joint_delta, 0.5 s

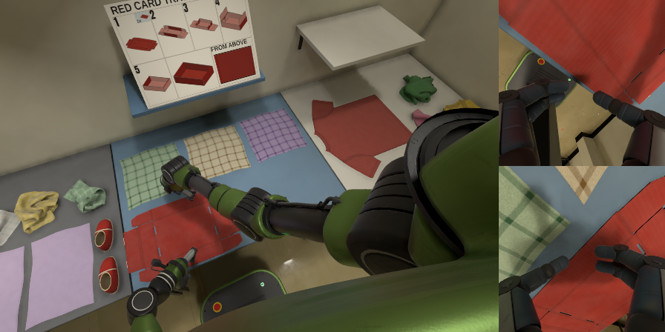R joints -29 27 48 12 -48 157, 561 56 21, -13 -13 -98, -67 -72 19, 34, tips 0 -26 129, 12 25 130, -12 25 130. L joints 3 -37 109 66 -51 89, 285 114 40, 21 -27 -94, 57 -75 34, 34, tips 0 23 126, 12 -25 129, -12 -32 139. Torso joints 750. Base. Camera 94 -27 939, 46 -21 -86, -41 -91 0

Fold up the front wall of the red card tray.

R489518441533560447501t500500499i500500500m500500500 L398441454742685344510t500508503i500494502m500501493 B500500500
